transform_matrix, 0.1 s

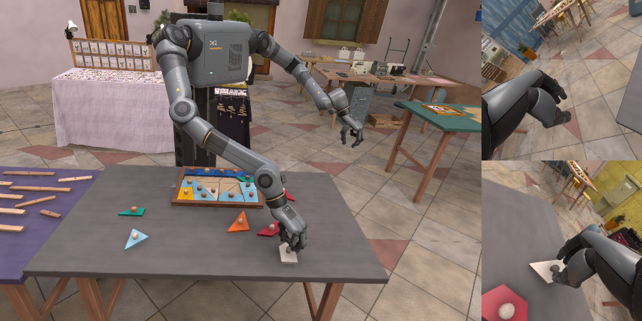R 709 -188 51, -1 0 -100, 99 14 -1, 27, tips 17 25 124, 25 68 125, 6 69 125, -13 40 66. L 532 440 151, 1 0 -100, -96 -28 -1, 27, tips 17 -25 123, 25 -68 125, 6 -69 125, -13 -40 67. Base. Camera 1042 -733 674, -64 60 -49, 66 75 6
right matrix: -0.136 0.991 -0.014 0.709 0.991 0.136 -0.003 -0.188 -0.001 -0.015 -1.000 0.051; gripper: 0.027; thumb: 0.017 0.025 0.124; index: 0.025 0.068 0.125; middle: 0.006 0.069 0.125; ring: -0.013 0.040 0.066
left matrix: 0.285 -0.959 0.009 0.532 -0.959 -0.285 0.002 0.440 0.001 -0.009 -1.000 0.151; gripper: 0.027; thumb: 0.017 -0.025 0.123; index: 0.025 -0.068 0.125; middle: 0.006 -0.069 0.125; ring: -0.013 -0.040 0.067
base: 0.000 0.000 0.000

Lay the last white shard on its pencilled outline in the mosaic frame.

right matrix: -0.136 0.991 -0.002 0.713 0.991 0.136 -0.004 -0.190 -0.004 -0.003 -1.000 0.032; gripper: 0.016; thumb: 0.017 0.032 0.124; index: 0.024 0.063 0.125; middle: 0.006 0.064 0.125; ring: -0.013 0.040 0.067
left index: 0.025 -0.069 0.125; ring: -0.013 -0.040 0.066
